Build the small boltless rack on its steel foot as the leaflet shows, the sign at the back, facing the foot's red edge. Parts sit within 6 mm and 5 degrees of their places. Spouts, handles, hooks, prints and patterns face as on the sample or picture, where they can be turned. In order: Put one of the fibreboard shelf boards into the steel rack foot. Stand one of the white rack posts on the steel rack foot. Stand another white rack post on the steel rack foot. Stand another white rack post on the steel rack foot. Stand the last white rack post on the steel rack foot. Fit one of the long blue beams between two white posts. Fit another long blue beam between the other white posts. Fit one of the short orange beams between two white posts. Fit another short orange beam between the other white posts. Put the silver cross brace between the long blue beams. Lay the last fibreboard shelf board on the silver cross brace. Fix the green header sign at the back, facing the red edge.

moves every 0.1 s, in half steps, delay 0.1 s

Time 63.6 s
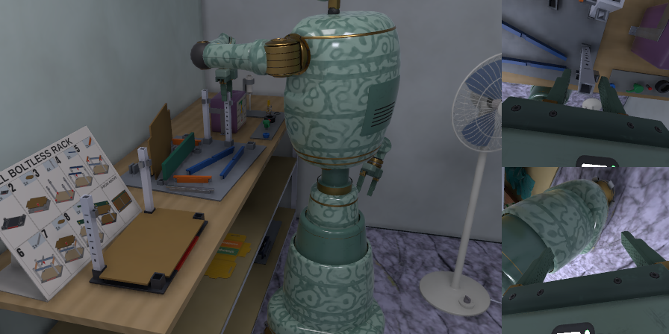C526 R621753691466587464561550561110e594656685 L474646704499600501534500594031e462587632

L500498500500500500481
hold
hold
L501494498
L501486498
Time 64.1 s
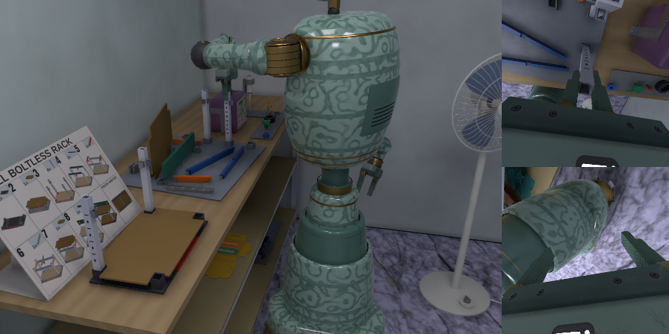C526 R621753691466587464561550561110e594656685 L474646704499600501534500594019e462587633

L501470498
L500452500
L496438488
L488434466
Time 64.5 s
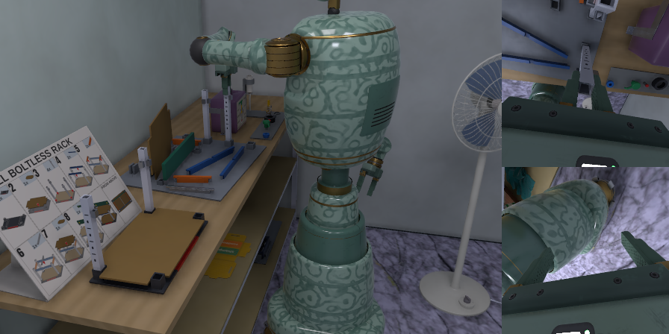C526 R621753691466587464561550561110e594656685 L474639704499600501534500594020e461584632

L477446437
L466464413
L461480398
L458490393
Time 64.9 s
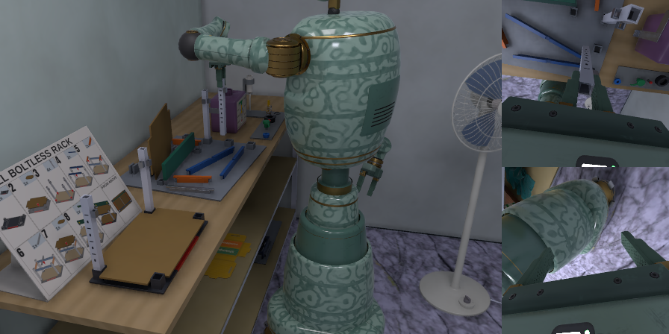C526 R621753691465587464561550561110e594656685 L469629690499600501534499594020e454577621

L459496391498496499500
L461500392498492499500
L461502392498486499500
L458502393498480499500
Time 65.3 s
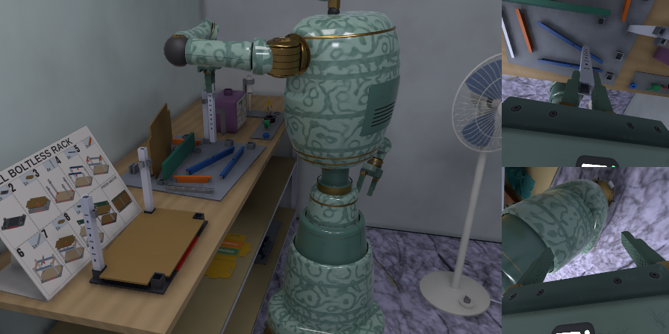C526 R621753691465587464561550561110e594656685 L460629668499600501530499595020e446576599

L459500395498476499500
L461500396498474499500
L462500399498472499500
L462502399498470499500
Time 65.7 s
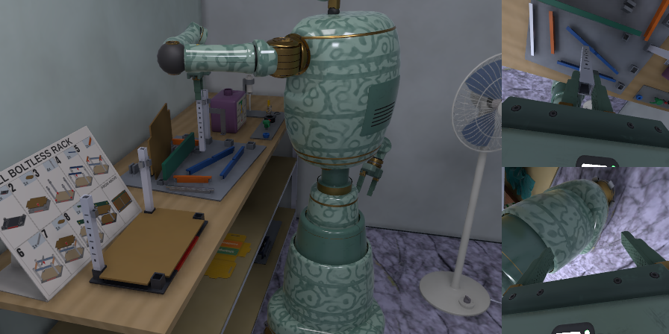C526 R621753691465587464561550561110e594656685 L452629646499600501513499599020e446577576

L464502399498470499500
L467502398500470500500
L471500397500470500500
L474500396498470499500
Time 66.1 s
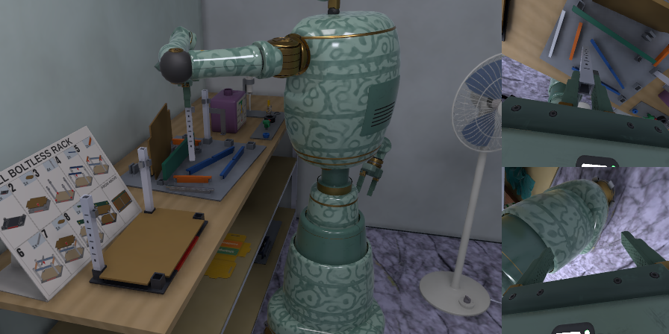C526 R621753691465587464561550561110e594656685 L444629625499600501491499600020e451578555

L476500397498472499500
L480500398497472501500
L483500395497470501500
L487500394500470500500
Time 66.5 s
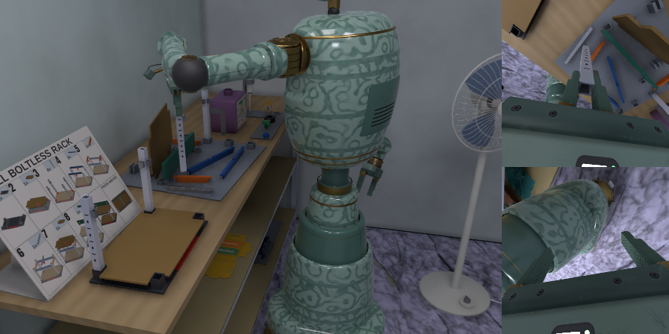C526 R621753691465587464561550561110e594656685 L440629603499600500471500596020e462579536

L489500395500472500500
L493502396498472499500e569510441
L495502395498472499500
L497500396500470500500
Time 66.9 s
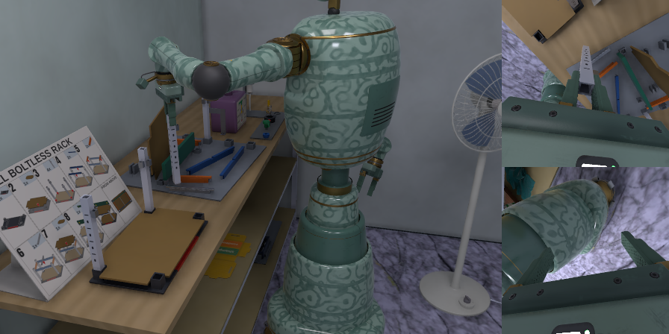C526 R621753691465587464561550561110e594656685 L438630580500600500451500587020e477580522

L502500395500470500500
L504500396498472499500
L504500396498472499500e564502473
L504500396497472501500e563504477
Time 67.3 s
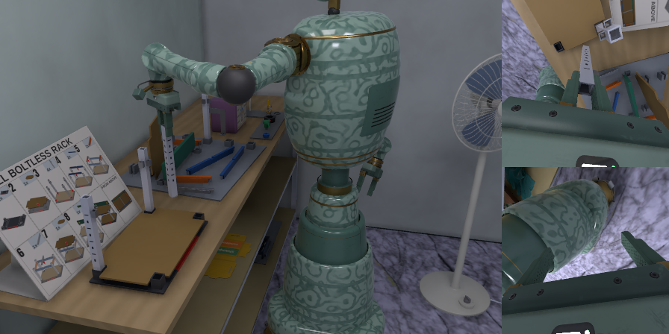C526 R621753691465587464561550561110e594656685 L438630558500600500434500575020e492581513

L504502394499472502500e561502481
L504500394500470500500e551496486
L504500394500470500500e544496489
L504500396498472499500e534496493
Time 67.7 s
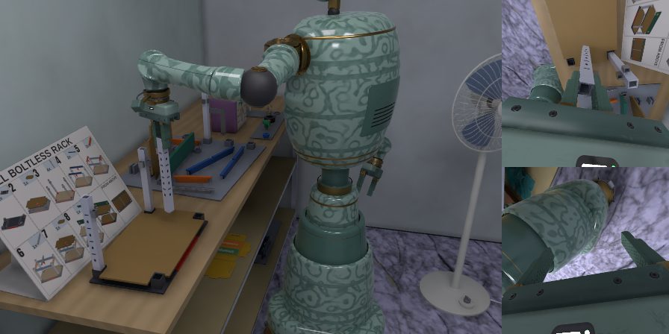C526 R621753691465587464561550561110e593656684 L439631535500600501419500559020e505581509

L504502396498472499500
L504500396498472499500
L504500394497472501500
L504500394499474502500
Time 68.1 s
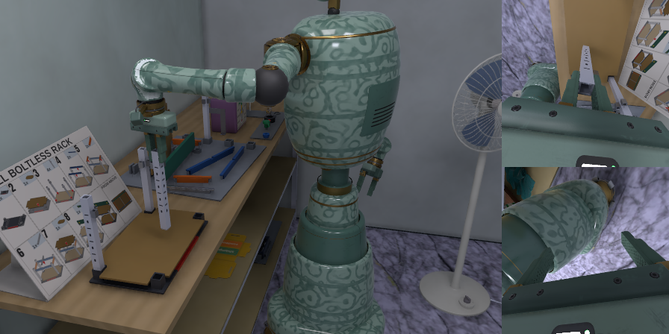C526 R621753691465587464561550561110e594656685 L440631513500600500409500541020e512580507

L503502391500476500500e502500501
L504504389498482499500e487500502
L503508391498488499500
L502510395497494501500
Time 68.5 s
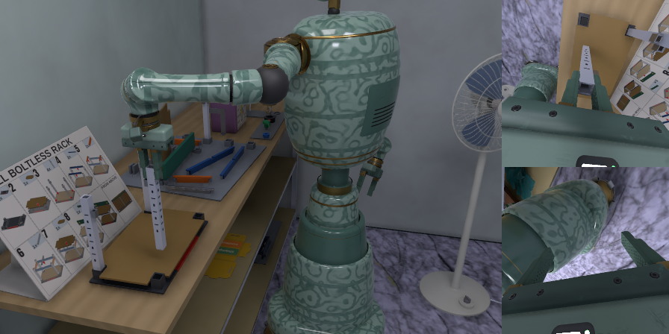C526 R621753691466587464561550561110e594656685 L441632489500600500403500526020e512579507

L500514413
L500518443
L499514472498500499500
L496506492
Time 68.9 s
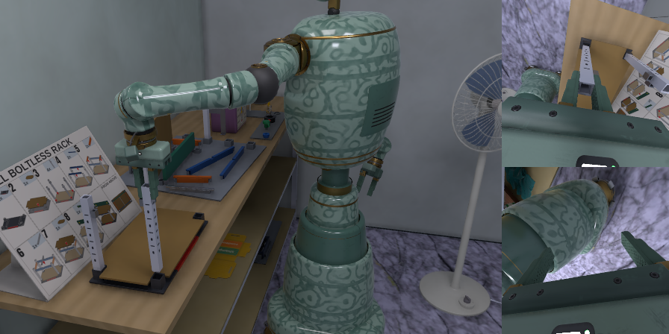C526 R621753691466587464561550561110e594656684 L442636473500600500403500524020e506579508

hold
hold
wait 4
L499500502
hold
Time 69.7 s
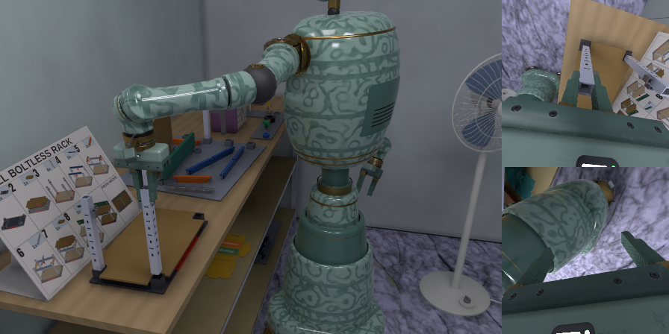C526 R621753691466587464561550561110e593656684 L442636473500600499403501524020e505580509

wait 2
L502500501
L502504501
L502512501501498503500
L500518500
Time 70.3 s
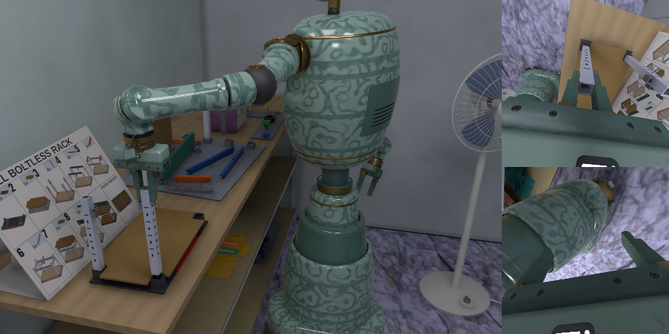C526 R621753691466587464561550561110e593656684 L442636473500600499403501524020e505580509

L500522500
L500522500
L499524502
L499526502500500500500
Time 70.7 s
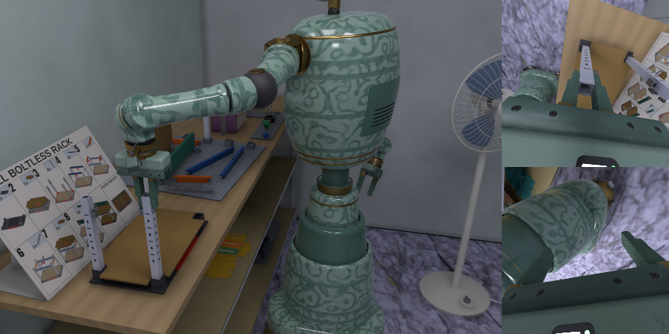C526 R621753691466587464561550561110e593656684 L442641473500600500403500523020e505583509

L500522500
L500518500e499520502
Re500500500 Le499514502
L499502502
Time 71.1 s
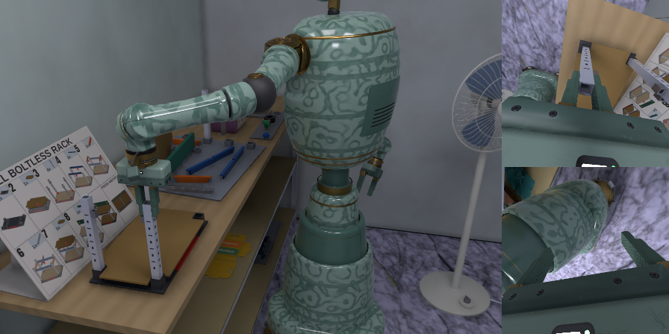C526 R621753691466587464561550561110e593656684 L442646473500600500403500524020e505586509

hold
hold
L500500500500500500526
hold
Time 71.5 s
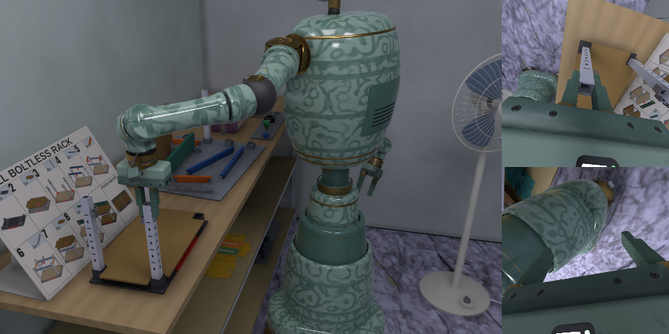C526 R621753691465587464561550561110e594656685 L442647473500600500403500523020e505586509

hold
hold
hold
L500490500
